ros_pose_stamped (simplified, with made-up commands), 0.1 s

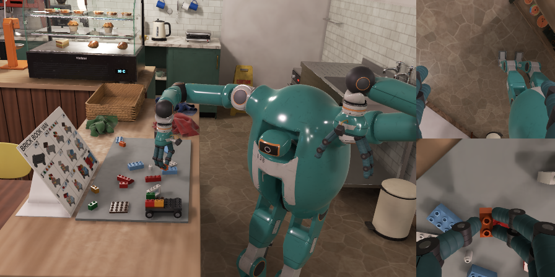R 346 -372 90, 0 1 -100, 98 21 0, 10, tips 0 -13 145, 12 15 146, -12 14 146. L 285 319 340, 0 0 -100, 0 -100 0, 126, tips 0 75 145, 12 -74 147, -12 -74 147. Base. Camera 1262 704 807, -68 -62 -39, -69 72 5
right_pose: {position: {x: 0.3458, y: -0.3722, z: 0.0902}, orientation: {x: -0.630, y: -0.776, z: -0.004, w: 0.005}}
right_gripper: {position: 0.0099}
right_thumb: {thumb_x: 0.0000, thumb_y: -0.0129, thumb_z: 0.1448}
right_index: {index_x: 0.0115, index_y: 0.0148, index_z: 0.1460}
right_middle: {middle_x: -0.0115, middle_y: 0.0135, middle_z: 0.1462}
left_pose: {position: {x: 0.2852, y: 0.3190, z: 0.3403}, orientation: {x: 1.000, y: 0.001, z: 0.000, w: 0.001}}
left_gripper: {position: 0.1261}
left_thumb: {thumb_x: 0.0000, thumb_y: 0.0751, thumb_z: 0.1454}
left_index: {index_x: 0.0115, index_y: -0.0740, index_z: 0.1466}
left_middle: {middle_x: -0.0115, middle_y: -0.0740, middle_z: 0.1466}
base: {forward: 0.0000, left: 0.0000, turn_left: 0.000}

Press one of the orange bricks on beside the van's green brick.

right_pose: {position: {x: 0.3892, y: -0.3328, z: 0.0952}, orientation: {x: -0.538, y: -0.843, z: -0.007, w: 0.003}}
right_gripper: {position: 0.0000}
right_thumb: {thumb_x: 0.0000, thumb_y: 0.0046, thumb_z: 0.1358}
right_index: {index_x: 0.0115, index_y: 0.0009, index_z: 0.1404}
right_middle: {middle_x: -0.0115, middle_y: -0.0008, middle_z: 0.1399}
left_pose: {position: {x: 0.2859, y: 0.3193, z: 0.3401}, orientation: {x: 1.000, y: 0.001, z: 0.000, w: 0.002}}
